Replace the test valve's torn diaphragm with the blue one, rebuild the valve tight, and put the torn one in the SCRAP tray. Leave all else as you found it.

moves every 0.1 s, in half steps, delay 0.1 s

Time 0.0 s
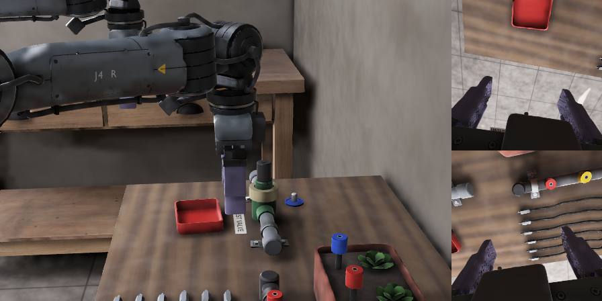C520 R502594457500600500505500400094e435535395 L455575525500600500505500400094e370527502

hold
B500503500
B501512500
B503524500
B504535500
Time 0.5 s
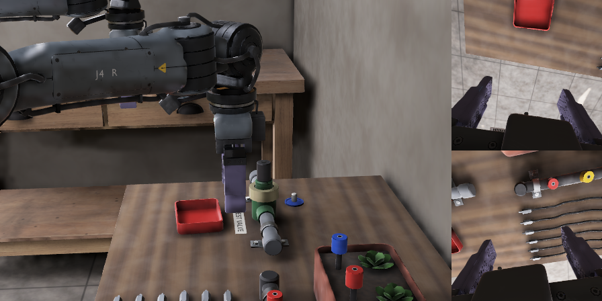C520 R502594459500600500505500400094e435535397 L455576528500600500505500400094e370527504

B504545500
B505552500
B506558500
B506562499
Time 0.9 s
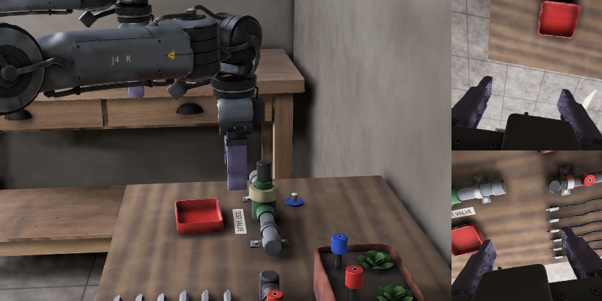C520 R503594481500600500505500400094e436535416 L457575549500600500505500400094e371527523

B506564499
B507564500
B506561500
B506555500
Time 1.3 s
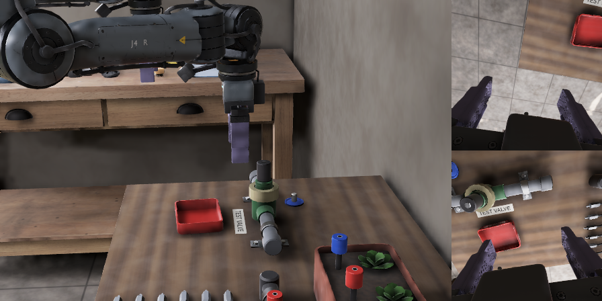C520 R505594509500600500505500400094e438535445 L458575578500600500505500400094e373527551

B505548500
B504539500
B503529500
B502518500
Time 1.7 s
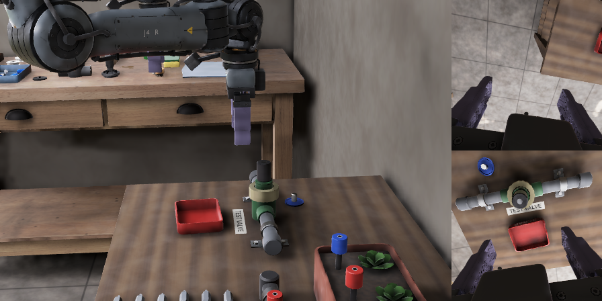C520 R506594530500600500505500400094e439535467 L459575598500600500505500400094e374527573

B500507500
hold
hold
hold
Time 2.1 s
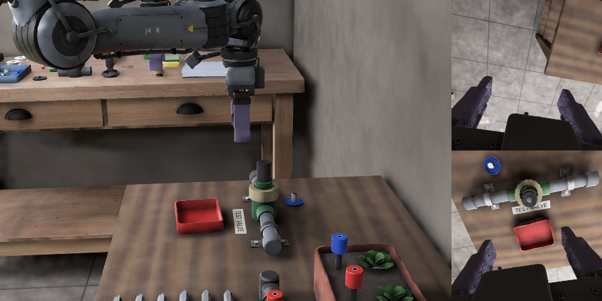C520 R506594532500600500505500400094e439535471 L459575601500600500505500400094e374527578

hold
hold
hold
R524510494500506500488
R545522488500512500500
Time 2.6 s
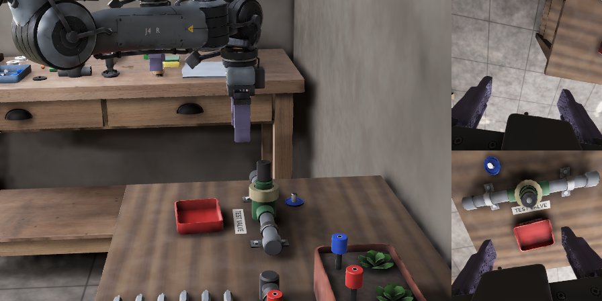C520 R506594532500600500505500400094e439535471 L460575601500600500505500400094e374527578

R553522488500512500500
R543518491500512500500
R524512494
hold
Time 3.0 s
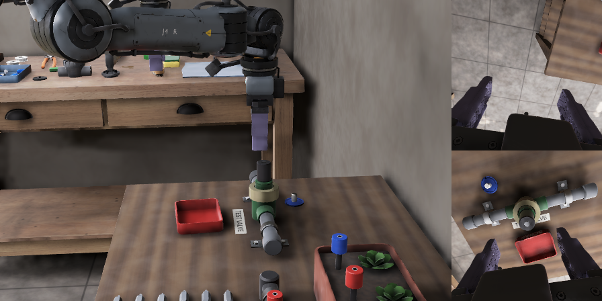C520 R516599530500600500496500400082e446533474 L460575601500600500505500400094e374527578

hold
hold
hold
hold
R500504500 L500504500
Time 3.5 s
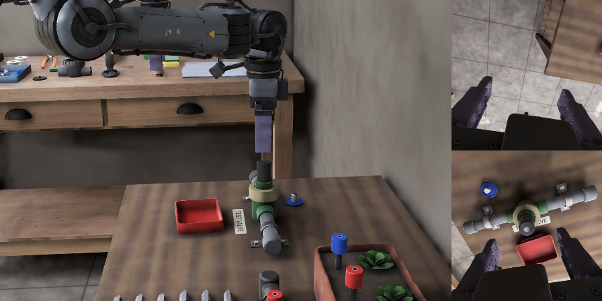C520 R517599530500600500495500400082e446533474 L459575601500600500505500400094e374527578

R500514500e500514500 L500514500e500514500
R500528500e500532500 L500528500e500532502
R500542500e500542500 L500542500e500542500
R500552500e500542500 L500552500e502542494
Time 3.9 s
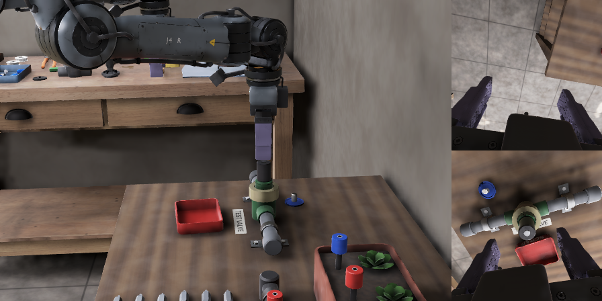C520 R517604530500600500495500400082e446536474 L460580601500600500505500400094e374530577

R500548500e500540500 L500550500e502542494
R500540500e500540500 L500542500e500540500
R500540502e500540500 L500540500e500540500
R500542500e500540500 L500540500e500540500
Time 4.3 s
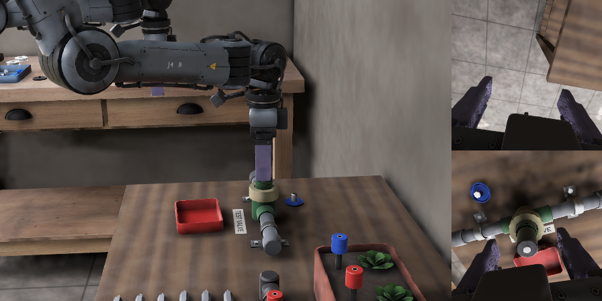C520 R517615529500600500495500400082e446545474 L460591601500600500505500400094e374539577

R500540500e500540500 L500540500e500540500
R500536500e500540500 L500538500e500540502
R500536500e500540500 L500536500e500540502
R500530500e498540498 L500528500e498540506
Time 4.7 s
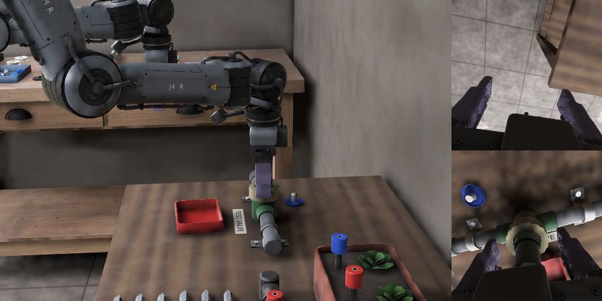C520 R517623530500600500495500400082e446554474 L460600601500600500505500400094e374548577

R500516500e498528498 L500514500e499526508
hold
hold
L500502500
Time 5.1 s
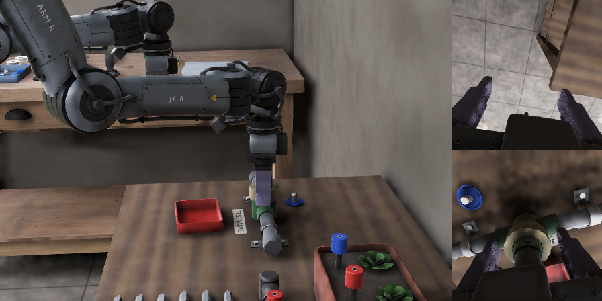C520 R517626530500600500495500400082e446560474 L460602601500600500504500400094e374554578

R500500500
R500500500500500500492
hold
R502502500
hold
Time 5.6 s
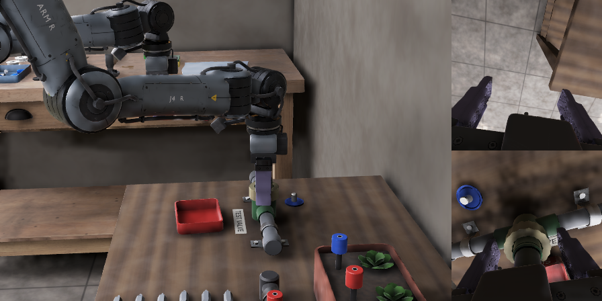C520 R517626530500600500495500400081e446560474 L460602601500600500505500400094e374554578

hold
R500500500500500500473
hold
hold
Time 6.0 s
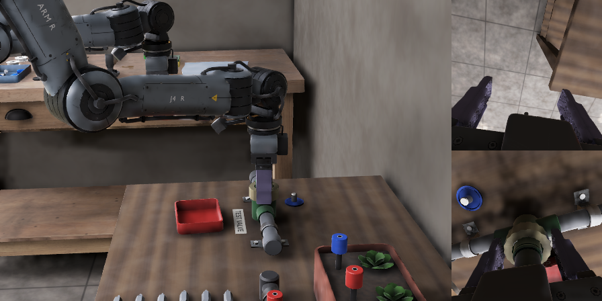C520 R517626530500600500495500400060e446559474 L460602601500600500505500400094e374554578

hold
hold
hold
R500500502500478500500
R500500502500452500500
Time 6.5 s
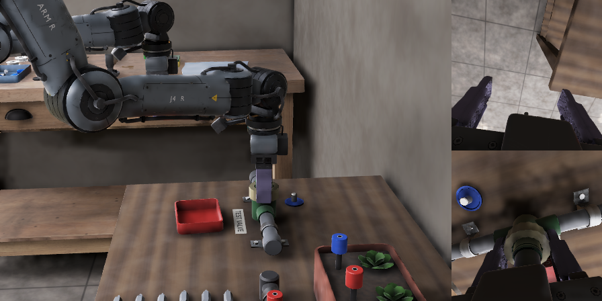C520 R517626529500600500497500400057e446559474 L460602601500600500505500400094e374554578

R500500502500424500500
R500500502500402500500
R500500502500392500500
R500500502500390500500
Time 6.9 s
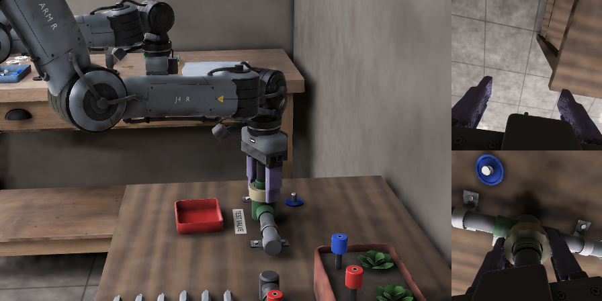C520 R517626529500600500556500417057e448559473 L460602601500600500505500400094e374554578

R500500502500390500500
R500500502500392500500
R500500502500392500500
R500500502500392500500
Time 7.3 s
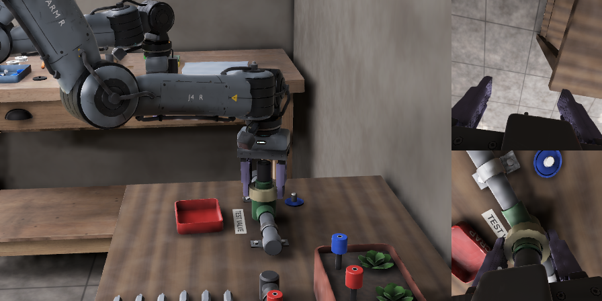C520 R517626529500600500599500486057e453558472 L460602601500600500505500400094e374554578

R500498502500392500500
R500498502500390500500
R500498502500390500500
R500498502500392500500
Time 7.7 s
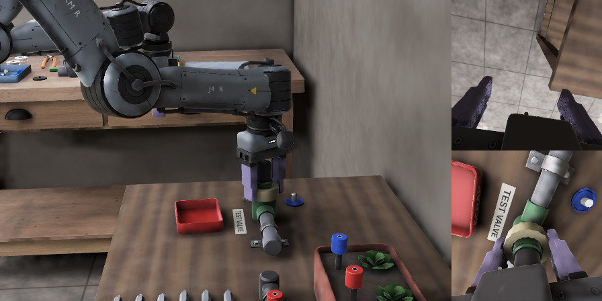C520 R517626529500600500576500565057e462554471 L460602601500600500505500400094e374554578

R498498502500392500500
R498498502500390500500
R498498502500392500500
R498498502500392500500
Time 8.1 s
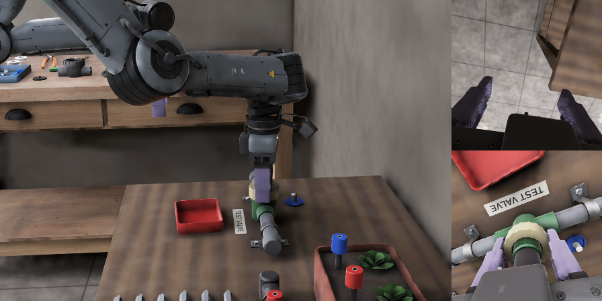C520 R517626529500600500503500600057e472548468 L460602601500600500505500400094e374554578

R498498502500392500500
R498498502500392500500e526478498
R498498502500392500500
R500498502500390500500
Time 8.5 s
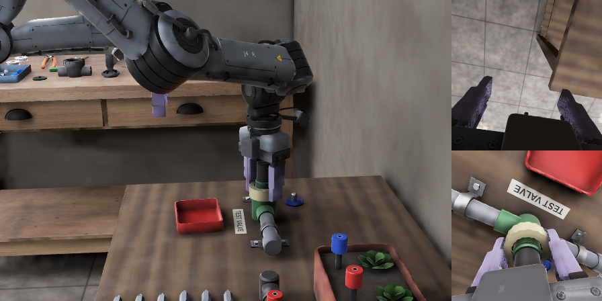C520 R517626529500600500428500570057e479542467 L460602601500600500505500400094e374554578

R500498502500390500500
R500498502500398500510
R500500502500438500507
R500500502500480500500
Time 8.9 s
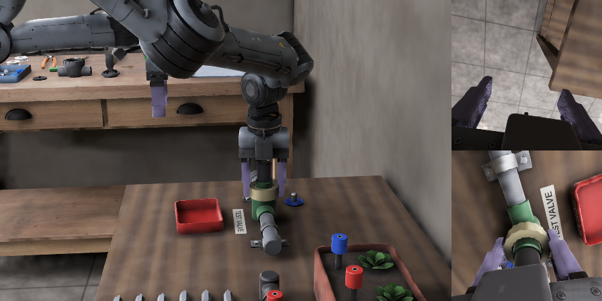C520 R517626529500600500400500500057e485536466 L460602601500600500505500400094e374554578

hold
R500498500500508500500
R500498498500544500500
R500500500500584500500e478524500
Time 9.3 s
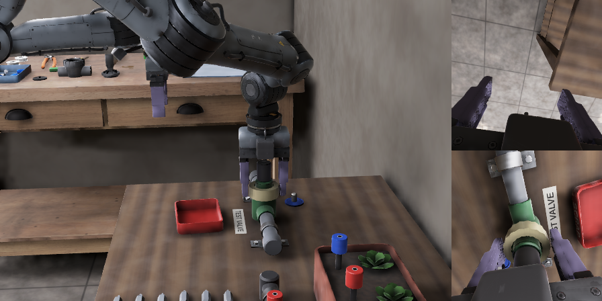C520 R517626530500600500400500503064e486536466 L460602601500600500505500400094e374554578

R500502500500602500500
R498502500500604500500
R500500500500604500500
R500500500498606500500
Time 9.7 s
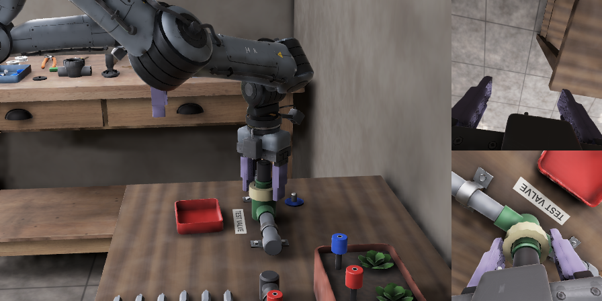C520 R517626530500600500430499571064e481541466 L460602601500600500505500400094e374554578

R500500500498604500500e469526509
R500500500500604498500
R500502498500604498500
R502500500500604500500
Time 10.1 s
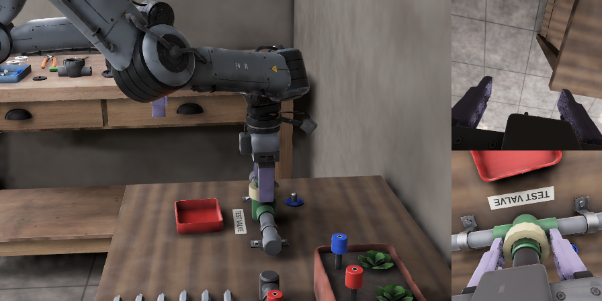C520 R517626530500600500503500600064e474546468 L459602601500600500505500400094e374554578

R500500500500604500500
R498500502500604500500e453528512
R498500500500604500500
R500500500500604500500
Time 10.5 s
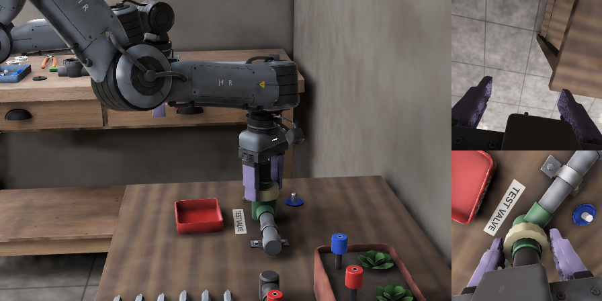C520 R517626530500600500574500567064e466552470 L460602601500600500505500400094e374554578

R502500500500602500500
R500500500498602500500
R500500500498604498500
R500500502500602498500
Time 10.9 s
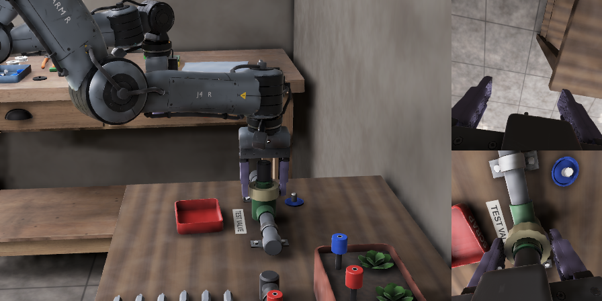C520 R517626530499600500600501494064e456556472 L460602601500600500505500400094e374554578

R500500500500602500500
R500500500500604500500
R500500500500604498500
R500500500500602498500
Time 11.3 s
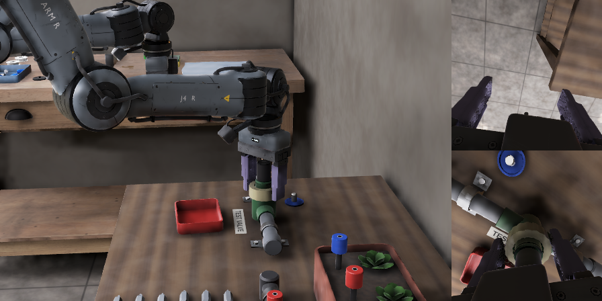C520 R517626530500600500565500424064e450559473 L460602601500600500505500400094e374554578

R500500500500602500500
R502500500500596500483
R500500500500560500500
R500500500500520500500
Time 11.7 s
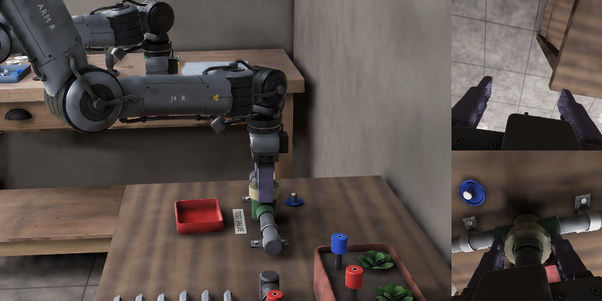C520 R517626530500600500498500400064e447560474 L460602601500600500505500400094e374554578

hold
hold
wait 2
R500500502500454500500
R500500502500408498500
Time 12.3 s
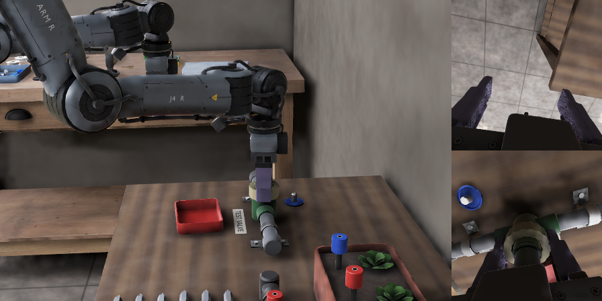C520 R517626529500600500494500400056e446560474 L459602601500600500505500400094e374554578

R500500502500392498500
R500500502500390500500
R500500502500390500500
R500500502500390498500
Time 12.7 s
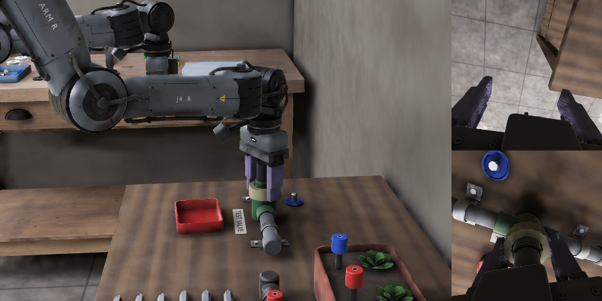C520 R517626529500600500564500424056e449559473 L460602601500600500505500400094e374554578

R500500502500390500500
R500500504500392500500
R500500504500392500500
R500500504502390500500
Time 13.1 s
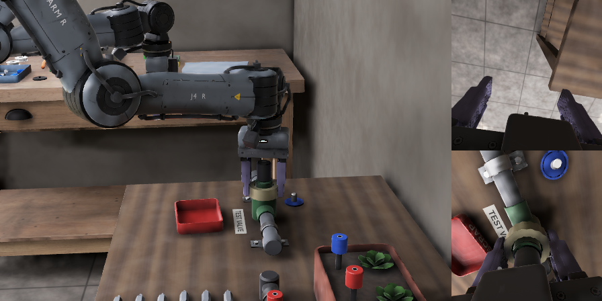C520 R517626529500600500600500497056e455557472 L460602601500600500505500400094e374554578

R498500504502390500500
R498500504500392500500
R498500504500392500500
R498500504502390500500
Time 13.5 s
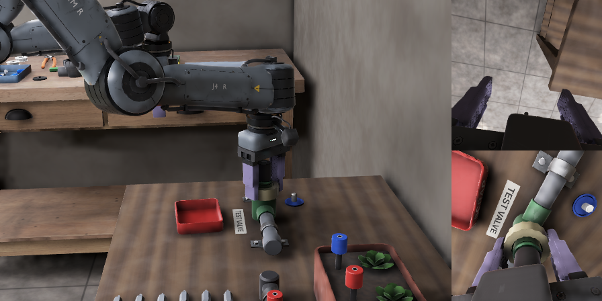C520 R517626529500600499570500572056e464553471 L460602601500600500505500400094e374554578

R498500502502390500500
R498500502500392500500
R498500502500392500500
R498500502500392502500
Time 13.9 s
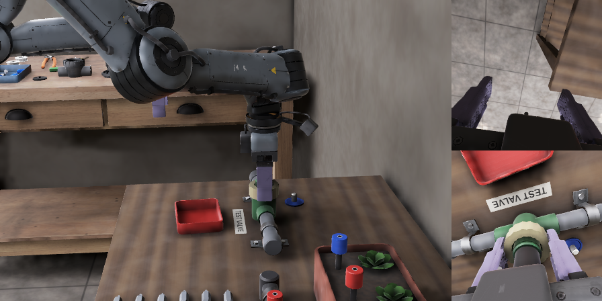C520 R517625529500600500494500600056e474546468 L460602601500600500505500400094e374554578

R498500502500392502500
R498500502500390500500
R498500500500390500500e522480496
R498500500500392502500
